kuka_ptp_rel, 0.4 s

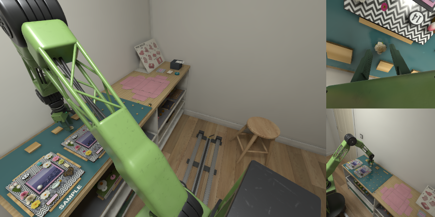R joints -5 39 106 0 35 -48, 829 73 39, 0 0 -100, -80 59 0, 46. Torso joints 538. Base. Camera -2 131 671, 52 -58 -63, -74 -67 0

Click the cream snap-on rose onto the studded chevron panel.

PTP_REL {A1 0.00, A2 1.01, A3 0.36, A4 0.01, A5 -1.35, A6 -0.01}
